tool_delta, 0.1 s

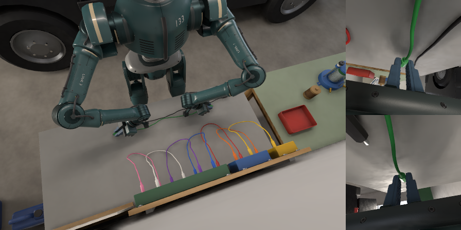R -232 930 290, -66 71 -23, 33 0 -94, 11. L 254 932 453, 68 70 23, -30 -1 95, 11. Base. Camera 1760, 5 92 39, 100 -5 0

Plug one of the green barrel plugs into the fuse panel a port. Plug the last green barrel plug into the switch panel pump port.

R485517477494500493489 L484489483509500509489 B500500500
